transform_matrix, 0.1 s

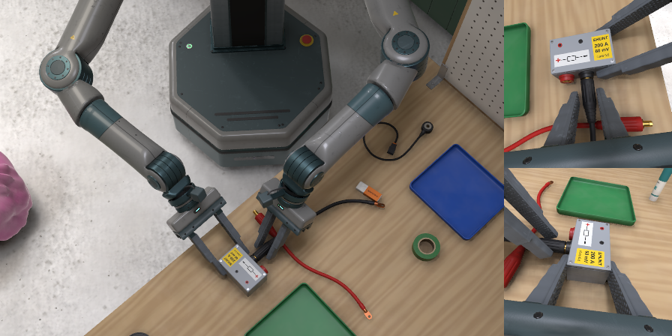R 857 -79 22, 63 53 -57, 64 -77 0, 60. L 835 0 29, 38 -33 -87, -75 -65 -8, 29. Camera 1385 -49 1739, -40 1 -92, 5 100 -1
right matrix: 0.438 0.642 0.629 0.857 0.368 -0.767 0.526 -0.079 0.820 0.001 -0.572 0.022; gripper: 0.060
left matrix: 0.541 -0.752 0.375 0.835 -0.682 -0.654 -0.327 0.000 0.491 -0.079 -0.867 0.029; gripper: 0.029

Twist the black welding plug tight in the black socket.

right matrix: 0.435 0.643 0.630 0.857 0.369 -0.765 0.527 -0.078 0.821 0.003 -0.570 0.021; gripper: 0.050
left matrix: 0.660 -0.732 0.168 0.838 -0.575 -0.636 -0.515 0.000 0.484 0.244 -0.840 0.029
